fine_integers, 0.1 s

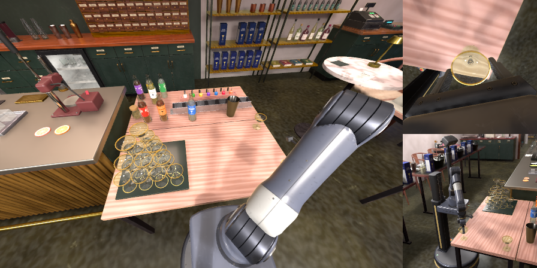R 333 -376 101, 0 1 -100, 50 -87 -1, 87. Base. Head -7 48. Camera 19 142 777, 66 -8 -74, -12 -99 0
33350,-37596,10066,-30272,-8141,-12,8690,0,0,0,-1227,8369

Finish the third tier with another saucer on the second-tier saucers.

33349,-37594,10053,-30271,-8141,-12,8540,2,10,-1,-1230,8368
